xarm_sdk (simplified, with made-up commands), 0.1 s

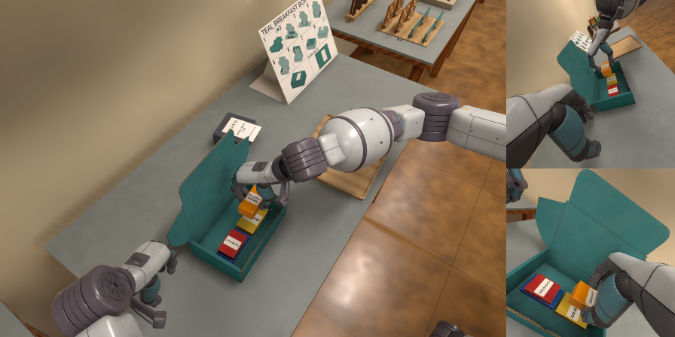R 739 139 121, 0 0 -100, 98 22 0, 42, tips 21 28 153, 30 89 154, 6 90 155. L 711 460 175, 0 0 -100, -54 84 0, 49, tips 21 -24 153, 30 -93 155, 6 -93 155. Base. Camera 375 533 942, 42 -45 -79, -73 -68 1
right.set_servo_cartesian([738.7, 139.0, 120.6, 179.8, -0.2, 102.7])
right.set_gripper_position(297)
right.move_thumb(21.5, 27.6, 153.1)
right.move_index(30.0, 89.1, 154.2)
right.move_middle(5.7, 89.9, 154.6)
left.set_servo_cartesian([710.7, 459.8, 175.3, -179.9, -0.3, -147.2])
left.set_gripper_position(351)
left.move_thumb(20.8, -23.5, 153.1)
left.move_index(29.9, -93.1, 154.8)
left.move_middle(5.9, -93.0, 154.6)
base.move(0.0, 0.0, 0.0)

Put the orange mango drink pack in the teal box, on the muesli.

right.set_gripper_position(190)
right.move_thumb(21.4, 34.1, 152.2)
right.move_index(29.9, 83.7, 153.3)
right.move_middle(5.8, 87.8, 154.1)
left.set_servo_cartesian([710.5, 459.9, 175.4, -179.8, -0.3, -147.2])
left.set_gripper_position(353)
left.move_thumb(21.0, -23.6, 153.1)
left.move_index(29.9, -93.9, 154.8)
left.move_middle(5.9, -93.1, 154.5)
